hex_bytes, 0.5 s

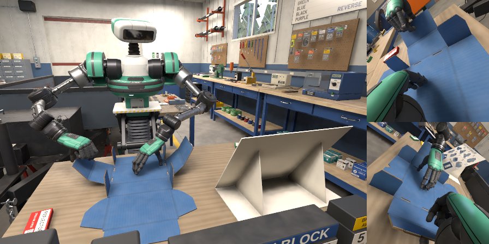R -381 382 721, 16 99 1, 99 -16 1, 19, tips 16 16 107, 19 57 108, 6 44 74, -10 40 66, -22 39 60. L -152 437 781, -2 100 -2, 87 3 50, 96, tips 15 12 122, 21 -106 124, 4 -107 125, -12 -107 122, -28 -103 103. Base. Camera 1252, 0 29 96, 100 0 0

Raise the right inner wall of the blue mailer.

7F57E17ED7F18037B3F068088817EA8127927C08017FF7D180A7FF7DC8067FD7D38008008008008008000008008008008008008007F6816805800800800800800800800800800
